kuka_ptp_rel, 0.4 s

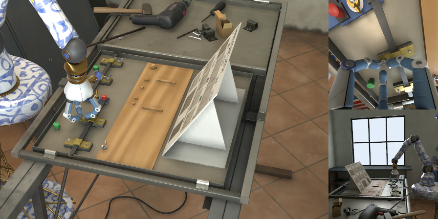R joints 5 17 -9 126 5 37 36, 406 -80 927, 0 1 -100, 59 -81 -1, 20, tips 0 -16 132, 19 8 134, -15 8 133. Torso joints 543. Base. Camera 1015 -1362 2024, -20 77 -61, 97 26 1

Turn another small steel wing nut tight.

PTP_REL {A1 0.49, A2 -0.22, A3 0.28, A4 0.17, A5 -0.19, A6 0.05, A7 -1.73}
GRIP(4.4)
SET_thumb({thumb_x 0.0, thumb_y -1.2, thumb_z 1.0})
SET_index({index_x -3.0, index_y 0.3, index_z -1.4})
